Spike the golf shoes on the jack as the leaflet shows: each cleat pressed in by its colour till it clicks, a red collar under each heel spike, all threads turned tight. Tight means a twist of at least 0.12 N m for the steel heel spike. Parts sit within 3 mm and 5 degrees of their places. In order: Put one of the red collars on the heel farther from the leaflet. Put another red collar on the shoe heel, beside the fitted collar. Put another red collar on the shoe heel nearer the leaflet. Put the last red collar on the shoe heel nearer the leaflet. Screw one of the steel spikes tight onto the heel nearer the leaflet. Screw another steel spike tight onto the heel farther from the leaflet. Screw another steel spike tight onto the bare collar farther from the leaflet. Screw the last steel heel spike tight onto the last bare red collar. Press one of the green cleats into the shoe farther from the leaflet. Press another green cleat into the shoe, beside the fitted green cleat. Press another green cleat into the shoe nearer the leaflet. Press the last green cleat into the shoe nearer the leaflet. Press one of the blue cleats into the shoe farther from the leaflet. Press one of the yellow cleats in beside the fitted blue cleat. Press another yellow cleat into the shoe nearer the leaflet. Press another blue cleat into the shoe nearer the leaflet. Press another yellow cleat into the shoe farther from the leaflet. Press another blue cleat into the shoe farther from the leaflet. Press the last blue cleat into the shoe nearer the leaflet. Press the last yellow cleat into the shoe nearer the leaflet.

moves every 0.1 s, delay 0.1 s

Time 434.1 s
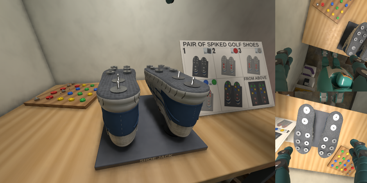C525 R501471317500600499410500457126t500425646i512574647m488574647e567445323 L420439293500600501590500543126t500575645i512426647m488426647e476416256 E475525

B496505470
B495506463
B494508456
B493509449
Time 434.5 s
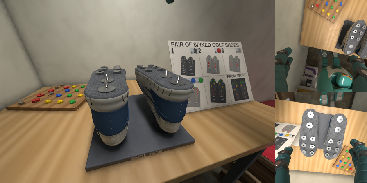C525 R501471317500600499410500457126t500425646i512574647m488574647e568445323 L420439293500600501590500543126t500575645i512426647m488426647e476416257 E475525

B492510443
B491511438
B491511433
B491512428
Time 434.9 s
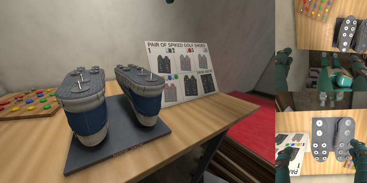C525 R501471317500600499410500457126t500425646i512574647m488574647e568445323 L420439293500600501590500543126t500575645i512426647m488426647e476416256 E475525

B490513424
B490514421
B489514420
B489514419
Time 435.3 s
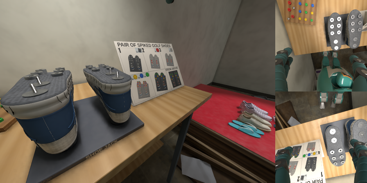C525 R501471317500600499410499457126t500425646i512574647m488574647e568445323 L420439293500600501590500543126t500575645i512426647m488426647e476416256 E475525

B489514418
B490515418
B490514419
B490514421
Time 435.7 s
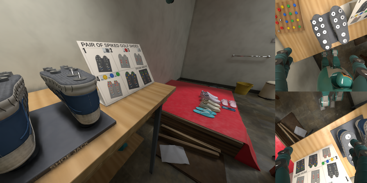C525 R501471317500600499410499457126t500425646i512574647m488574647e567445323 L420439293500600501590500543126t500575645i512426647m488426647e476416257 E475525

B490513423
B490513427
B491512432
B491511436
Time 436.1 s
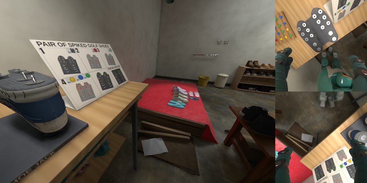C525 R501471317500600499410499457126t500425646i512574647m488574647e567445323 L420439293500600501590500543126t500575645i512426647m488426647e476416257 E475525

B492510441
B493509447
B494507454
B495506461
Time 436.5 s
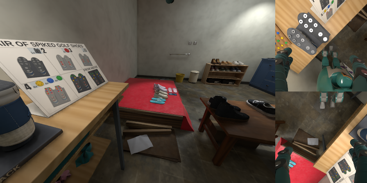C525 R501471317500600499410499457126t500425646i512574647m488574647e568445323 L420439293500600501590500543126t500575645i512426647m488426647e476416257 E475525

B496505469
B496504476
B497503484
B499502492
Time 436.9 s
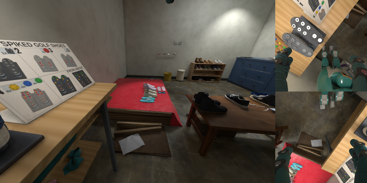C525 R501471317500600499410499457126t500425646i512574647m488574647e568445323 L420439293500600501590500543126t500575645i512426647m488426647e476416256 E475525

hold
hold
hold
hold
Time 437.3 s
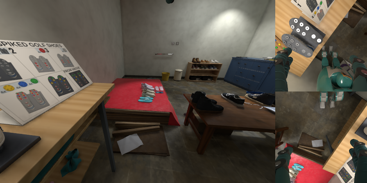C525 R501471317500600499410500457126t500425646i512574647m488574647e568445323 L420439293500600501590500543126t500575645i512426647m488426647e476416256 E475525

hold
hold
hold
E502500
E517497
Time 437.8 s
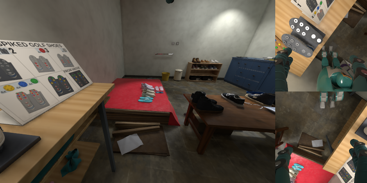C525 R501471317500600499410500457126t500425646i512574647m488574647e568445323 L420439293500600501590500543126t500575645i512426647m488426647e476416256 E475525

E544491
E577485
E608479
E631474
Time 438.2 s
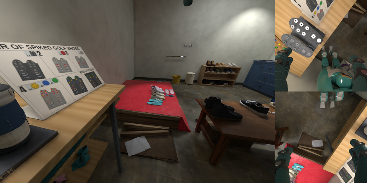C523 R514471315500600499404500472126t500425646i512574647m488574647e581446311 L431439304500600501596500529126t500575645i512426647m488426647e480416260 E483523

E645471
E648471
E640473
E621476
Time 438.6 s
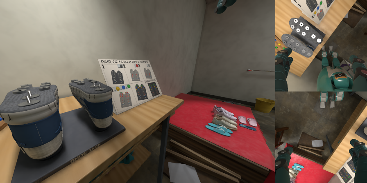C516 R558474292499600500405500530126t500425646i512574647m488574647e611448251 L483442329501600501595500470126t500575645i512426647m488426647e499419265 E518516

E592482
E557489
hold
hold
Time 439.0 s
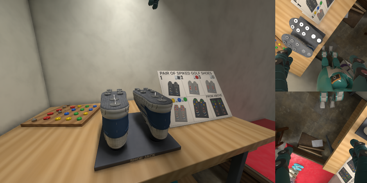C511 R578475260499600500428500569126t500425646i512574647m488574647e608450200 L527443326501600500573500431126t500575645i512426647m488426647e513420261 E544511

hold
hold
hold
hold
L494503503500494500500t500497500i500503500m500503500e498497499
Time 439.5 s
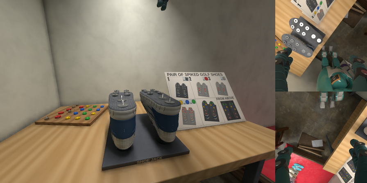C511 R579475257499600500430500572126t500425646i512574647m488574647e607450196 L531443325501600500570500429126t500575645i512426647m488426647e515420261 E546511

L487506506500488500500t500489500i500511500m500511500e496495497
L480509509500482500500t500488500i500512500m500512500e498498498
L473513512500478500500t500489500i500511500m500511500
L463518517500477500500t500492500i500511500m500511500
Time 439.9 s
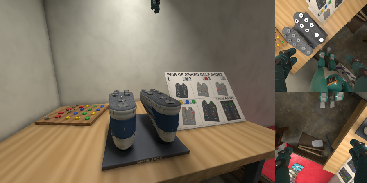C511 R579475257499600500430500572126t500425646i512574647m488574647e607450196 L524447328501600500583499445110t500564646i512437647m488437647e514419260 E546511

L455522522500477500500t500494500i500511500m500511500
L451523523500477501500t500495500i500511500m500511500
L450524523500477501500t500495500i500511500m500511500
L451524523501477501500t500493499i500511495m500511495
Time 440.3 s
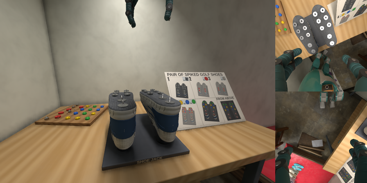C511 R579475257499600500430500572126t500425646i512574647m488574647e607450196 L501458339501600500598499482087t500556646i512451647m488451647e515421268 E546511

L451524523501477501500t500492500i500511492m500511492
L450524523500477500500t500491500i500506494m500506494e494500532
L450524523500477500500t500491496i500503496m500503496
L451524523500477501500t500491493
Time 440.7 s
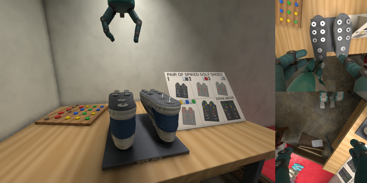C511 R579475257499600500430500572126t500425646i512574647m488574647e607450196 L482467348501600500599499513068t500547646i512462640m488462640e514422278 E546511

L451524523500477501500t500499500i500503498m500503498
L451524523500477501500t500491502i500507498m500507498
L451524522501477501500t500498496i500499500m500499500
L451524523501477500500t500494497i500501500m500501500
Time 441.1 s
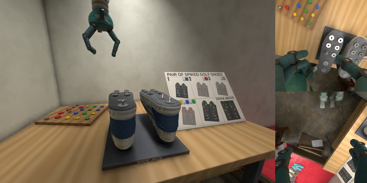C511 R579475257499600500430500572126t500425646i512574647m488574647e607450196 L460478357500600500589500546056t500539644i512466638m488466638e508424297 E546511

L451524523500477500500t500503496i500496501m500496501
L450524523500477500500t500502497
L450524523501477501500
L451524523501477501500
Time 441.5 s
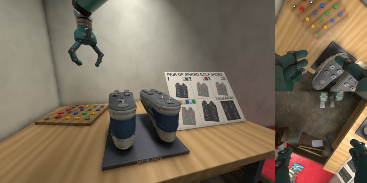C511 R579475257499600500430500572126t500425646i512574647m488574647e607450196 L438488367500600500567500574059t500539638i512463639m488463639e497430316 E546511

L451525523500477500500
L451525523500477500500
L451524522501477500500
L451524522501477501500
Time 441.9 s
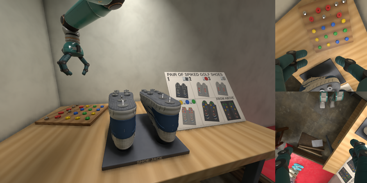C511 R579475257499600500430500572126t500425646i512574647m488574647e607450196 L414500379500600499533500595060t500539637i512463639m488463639e475440335 E546511

L452524522501477501500
L459521519501477500500
L467516516501478500500
L476511511501481500500
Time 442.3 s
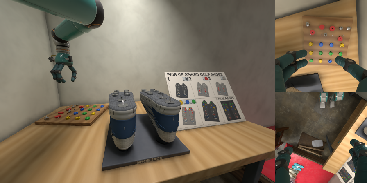C511 R579475257499600500430500572126t500425646i512574647m488574647e607450196 L395509387500600499498501600060t500539637i512463639m488463639e456449342 E546511

L485508507501486500500
L493504504500492500500
hold
L500500500
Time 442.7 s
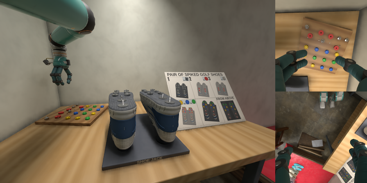C511 R579475257499600500430500572126t500425646i512574647m488574647e607450196 L391512389500600500484500599060t500539637i512463639m488463639e450451343 E546511

hold
L500501500t500498498i500503494m500503494
L498506500500505500500t500488492i500511492m500511492
L497512499500510500500i500511493m500511493
L495518498500514500500i500510496m500510496
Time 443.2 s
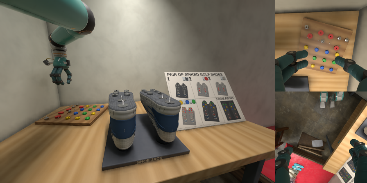C511 R579475257499600500430500572126t500425646i512574647m488574647e607450196 L391513389500600500487500599052t500536635i512467634m488467634e450452343 E546511

L493524498500517500500t500496498
L491534498501519500500
L490542498501519500500t500498500
L488546497500518500500t500503502i500503500m500503500
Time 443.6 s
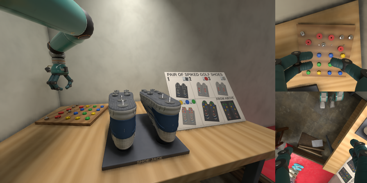C511 R579475257499600500430500572126t500425646i512574647m488574647e607450196 L387526388500600500516500599033t500527629i512476630m488476630e447458345 E546511

L488545497500518500500t500498500i500501500m500501500
L489538497500519500500
L492530498500518500500
L494522498501515500500
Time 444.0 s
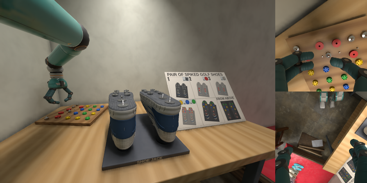C511 R579475257499600500430500572126t500425646i512574647m488574647e607450196 L383542387500600500539500592031t500526630i512478630m488478630e442466345 E546511

L497515499501512500500t500499500
L499507500
L499502500500502501500
hold
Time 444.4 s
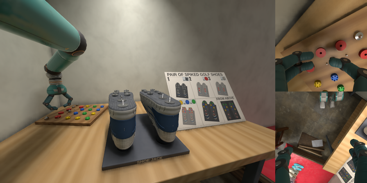C511 R579475257499600500430500572126t500425646i512574647m488574647e607450196 L381549386500600500555500584030t500524629i512478630m488478630e440469345 E546511

hold
L500507500e501512500
L500515500e501521500
L500516500e500519500
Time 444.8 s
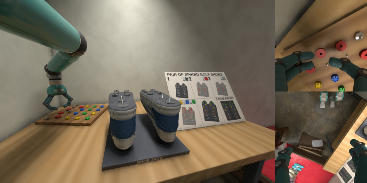C511 R579475257499600500430500572126t500425646i512574647m488574647e607450196 L381551387500600500555500583029t500524629i512478630m488478630e440472345 E546511

L500513500e499515500
L500509500e499511500
L500506500e500509500
L500503500
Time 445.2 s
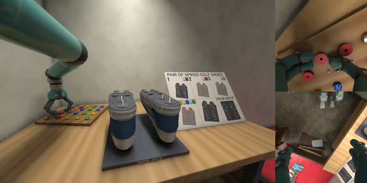C511 R579475257499600500430500572126t500425646i512574647m488574647e607450196 L381556387500600500555500583029t500524629i512478630m488478630e440479345 E546511

hold
hold
Lt500495500i500505500m500505500
hold
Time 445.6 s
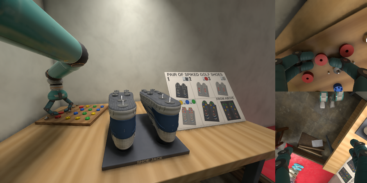C511 R579475257499600500430500572126t500425646i512574647m488574647e607450196 L381557387500600500555500583029t500524629i512478630m488478630e441480345 E546511

Li500505500m500505500
Lt500497500i500505500m500505500
Li500505500m500505500
Lt500502500i500501500m500501500
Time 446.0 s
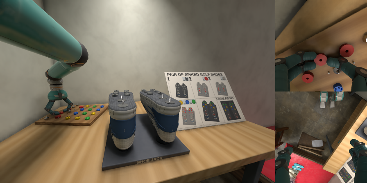C511 R579475257499600500430500572126t500425646i512574647m488574647e607450196 L381557387500600500555500583019t500519630i512483631m488483631e441480345 E546511

Lt500500499i500501499m500501499
Lt500497498i500502498m500502498
L500498500
L500494500t500495498i500503499m500503499
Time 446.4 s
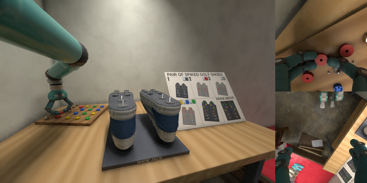C511 R579475257499600500430500572126t500425646i512574647m488574647e607450196 L381557387500600500555500583019t500520629i512484630m488484630e441480345 E546511

L501489499t500496499
L503483498
L510480495i500504499
L520479489500499499500
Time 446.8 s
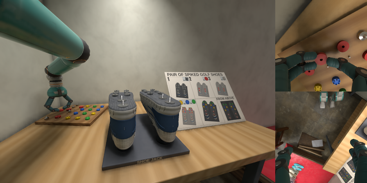C511 R579475257499600500430500572126t500425646i512574647m488574647e607450196 L382551386500600500555500583018t500519629i512484631m488484631e442477345 E546511

L532477483
L542474478499499500500
L547471475
L548471474
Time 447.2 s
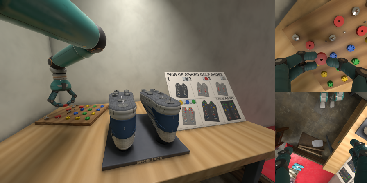C511 R579475257499600500430500572126t500425646i512574647m488574647e607450196 L397541378500600500554499584018t500519630i512484631m488484631e459467344 E546511

L548471473499499500500
L548471473
L548471473
L549472473499499500500
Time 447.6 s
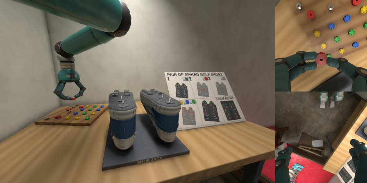C511 R579475257499600500430500572126t500425646i512574647m488574647e607450196 L418528366500600501553499585018t500519630i512484631m488484631e482456336 E546511

L549472473
L549472473
L549472473
L549473473499499500500
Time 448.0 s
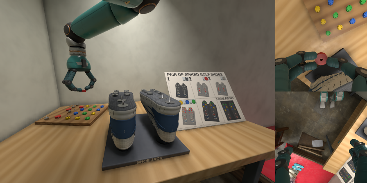C511 R579475257499600500430500572126t500425646i512574647m488574647e607450196 L440515354500600501552499585018t500519630i512484631m488484631e503447320 E546511

L550477472
L552484471499499500500
L553491470
L554497470
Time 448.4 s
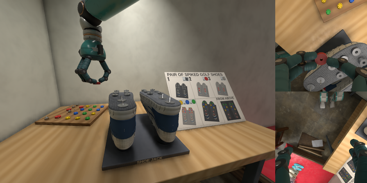C511 R579475257499600500430500572126t500425646i512574647m488574647e607450196 L462506342500600501551500586018t500519630i512484631m488484631e518445297 E546511

L549500472499499499500
L541503477
L530506484e507510466
L520509490499500500500e503508479
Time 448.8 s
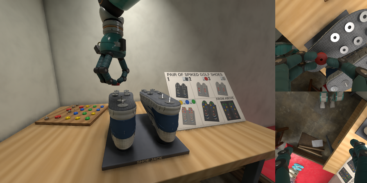C511 R579475257499600500430500572126t500425646i512574647m488574647e607450196 L482507331500600501550500586018t500519630i512484631m488484631e527451272 E546511

L511508495
L504504498
hold
hold
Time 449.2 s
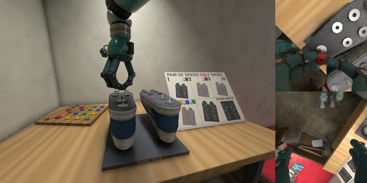C511 R579476257499600500430500572126t500425646i512574647m488574647e607450196 L486510329500600500550500587018t500519630i512484631m488484631e528454266 E546511

L499506501
L498511502
L499512501
L500510500
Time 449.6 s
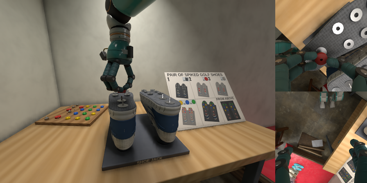C511 R579476257499600500430500572126t500425646i512574647m488574647e607450196 L485513329500600500550500586018t500519630i512484631m488484631e528456267 E546511

L500507500
L500505500
L500505500
L500504500
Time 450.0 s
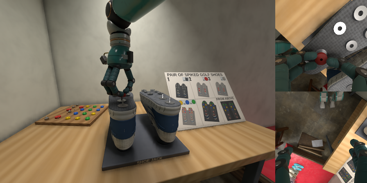C511 R579475257499600500430500572126t500425646i512574647m488574647e607450196 L486515329500600500550500586018t500519630i512484631m488484631e528457267 E546511

L500502500
hold
hold
L500504500
L500507500
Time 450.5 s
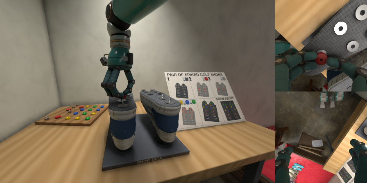C511 R579475257499600500430500572126t500425646i512574647m488574647e607450196 L486516329500600500550500586018t500519630i512484631m488484631e528458267 E546511

L500506500i500504497
L500504500
L500503500
hold
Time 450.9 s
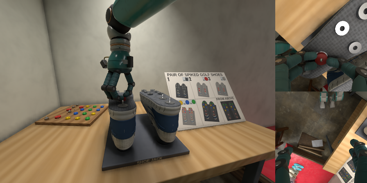C511 R579475257499600500430500572126t500425646i512574647m488574647e607450196 L486519329500600500550500586018t500519629i512484631m488484631e529459267 E546511

hold
Lt500498499i500504498m500502499
Lt500499500i500501500m500501500
Lt500501500i500499500m500499500
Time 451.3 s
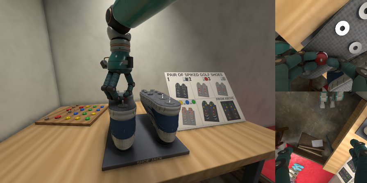C511 R579476257499600500430500572126t500425646i512574647m488574647e607450196 L486519329500600500550500586018t500519629i512484631m488484631e529459267 E546511

Lt500502500i500498500m500498500
Lt500504500i500496500m500496500
Lt500505501i500495500m500495500
Lt500503500i500495500m500495500
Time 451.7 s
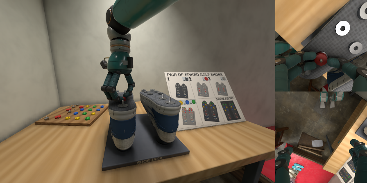C511 R579476257499600500430500572126t500425646i512574647m488574647e607450196 L486519329500600500550500587022t500521629i512482631m488482631e529460267 E546511

hold
hold
Lt500500501
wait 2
L500499500
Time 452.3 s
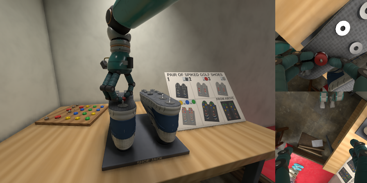C511 R579475257499600500430500572126t500425646i512574647m488574647e607450196 L486519329500600500550500586030t500524630i512477631m488477631e529460267 E546511

L500496500
L500491500500499500500
L499485501500495500500
L497480502500490500500
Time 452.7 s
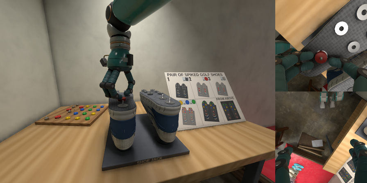C511 R579475257499600500430500572126t500425646i512574647m488574647e607450196 L485515329500600500547500588030t500524630i512477631m488477631e528458268 E546511

L489477505500486500500
L478478510500484500500e495480522
L462485518500483500500e490479541
L448494525500482500500e484484558
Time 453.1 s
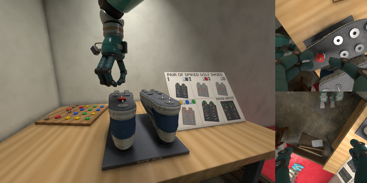C511 R580475257499600500430500572126t500425646i512574647m488574647e607450196 L478507332500600500529500596030t500524630i512477631m488477631e527452273 E546511

L442502527500482500500e478490564
L442509526500482500500e473497564
L444517525500482501500e470505560
L446525525501482501500
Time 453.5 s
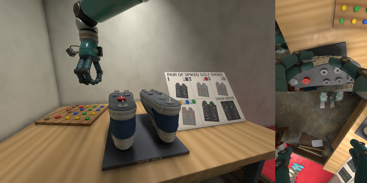C511 R579475257499600500430500572126t500425646i512574647m488574647e607450196 L453509344501600499502501600030t500524630i512477631m488477631e518447299 E546511

L448529524501482500500
L449532523500483501500
L450533523500483501500
L450533523501482500500
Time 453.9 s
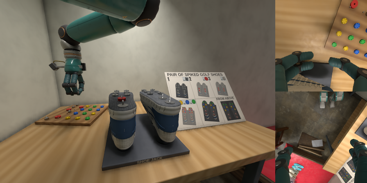C511 R579475257499600500430500572126t500425646i512574647m488574647e607450196 L430522354500600499475501597030t500524630i512477631m488477631e501454323 E546511

L450533523501482500500
L450533522501482501500
L450533523501482501500
L452532523501482500500
